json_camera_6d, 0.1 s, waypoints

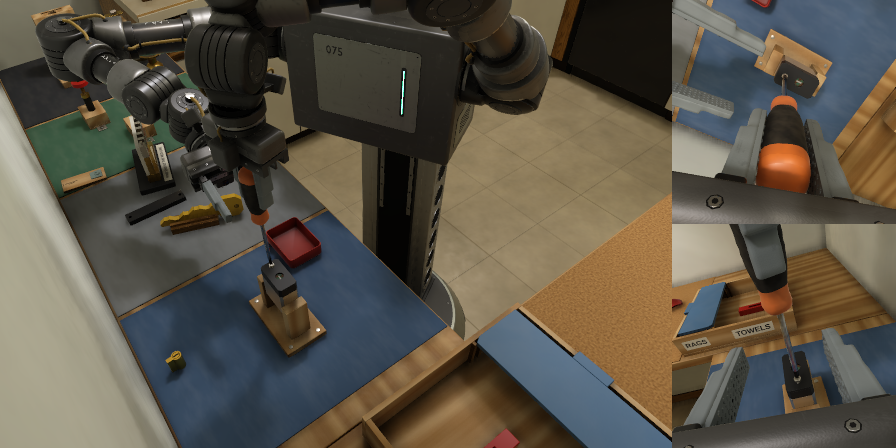R -141 -31 807, 54 75 -39, -84 42 -35, 60. L -114 -43 732, 4 69 72, 76 44 -47, 29. Base. Camera 1689, -4 -69 -72
{"right": {"position": [-0.141, -0.031, 0.807], "rotation": [0.098, -0.519, -0.849, -0.837, 0.419, -0.352], "gripper": 0.060}, "left": {"position": [-0.114, -0.043, 0.732], "rotation": [0.647, -0.568, 0.509, 0.761, 0.442, -0.474], "gripper": 0.029}, "base": [0.000, 0.000, 0.000]}

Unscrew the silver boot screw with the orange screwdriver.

{"right": {"position": [-0.141, -0.032, 0.807], "rotation": [0.097, -0.522, -0.847, -0.837, 0.418, -0.353], "gripper": 0.060}, "left": {"position": [-0.114, -0.046, 0.731], "rotation": [0.784, -0.470, 0.405, 0.619, 0.546, -0.564], "gripper": 0.000}, "base": [0.000, 0.000, -0.001]}
